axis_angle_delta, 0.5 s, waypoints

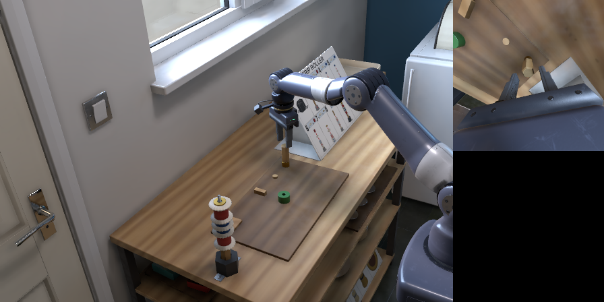R 672 -224 113, 0 -1 -100, 87 -50 0, 45. Base. Camera -26 1044 984, 51 -68 -53, -83 -55 -9

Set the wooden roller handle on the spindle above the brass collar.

position: -0.1 0.2 -7.0; rotation: 0.02 0.09 1.00 0.4
base: 0.0 0.0 0.0
